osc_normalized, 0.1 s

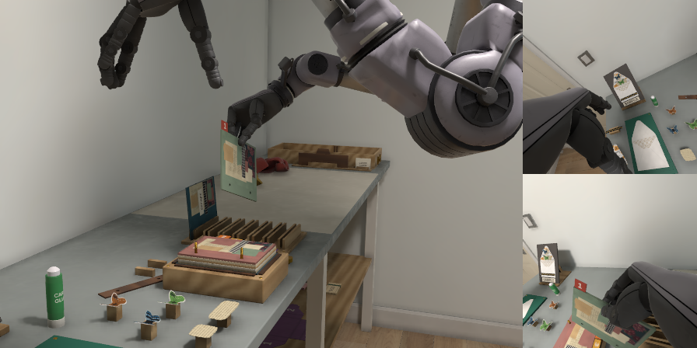R 481 -303 256, 17 67 -73, 95 -31 -7, 0, tips 15 39 123, 21 53 126, 5 52 124, -11 50 121, -28 49 109. L 527 210 393, 0 0 -100, -100 0 0, 96, tips 15 12 123, 26 -105 124, 5 -106 125, -16 -106 122, -40 -102 103. Base. Camera 387 899 407, 4 -98 -18, -100 -4 1

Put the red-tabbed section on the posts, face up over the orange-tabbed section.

[0.003, 0.075, -0.012, 0.093, 0.069, -0.119, 1.00, 0.000, 0.000, 0.000, 0.000, 0.000, 0.000, 0.000, 0.000, 0.000, 0.000, 0.000, 0.000, 0.000, 0.000, 0.000, 0.000, 0.000, 0.000, 0.000, 0.000, 0.000, -1.00, 0.000, 0.000, 0.000, 0.000, 0.000, 0.000, 0.000, 0.000, 0.000, 0.000, 0.000, 0.000, 0.000, 0.000, 0.000, 0.000, 0.000, 0.000]
